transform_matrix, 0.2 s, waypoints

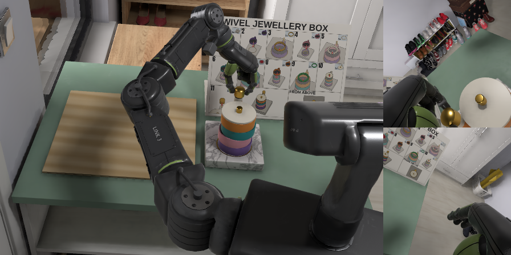R 382 -142 320, 0 0 -100, 100 0 0, 96, tips 15 -12 123, 21 106 124, 4 106 125, -13 107 122, -28 104 102. L 576 253 179, 1 -1 -100, -17 98 -1, 12, tips 14 -29 124, 15 -68 125, 7 -45 63, -10 -43 56, -22 -41 51. Base. Camera -504 105 951, 74 19 -65, 30 -95 7
right matrix: 0.000 1.000 -0.002 0.382 1.000 0.000 -0.002 -0.142 -0.002 -0.002 -1.000 0.320; gripper: 0.096; thumb: 0.015 -0.012 0.123; index: 0.021 0.106 0.124; middle: 0.004 0.106 0.125; ring: -0.013 0.107 0.122; little: -0.028 0.104 0.102
left matrix: -0.985 -0.174 0.006 0.576 -0.174 0.985 -0.006 0.253 -0.005 -0.007 -1.000 0.179; gripper: 0.012; thumb: 0.014 -0.029 0.124; index: 0.015 -0.068 0.125; middle: 0.007 -0.045 0.063; ring: -0.010 -0.043 0.056; little: -0.022 -0.041 0.051
base: 0.000 0.000 0.000

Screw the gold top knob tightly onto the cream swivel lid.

right matrix: 0.000 1.000 0.000 0.382 1.000 0.000 0.000 -0.143 0.000 0.000 -1.000 0.321
left matrix: -0.986 -0.167 0.001 0.574 -0.167 0.986 0.003 0.251 -0.001 0.002 -1.000 0.179; gripper: 0.013; thumb: 0.015 -0.029 0.124; index: 0.015 -0.069 0.125; middle: 0.007 -0.044 0.063; ring: -0.010 -0.042 0.057; little: -0.021 -0.041 0.052
base: -0.001 0.000 0.000
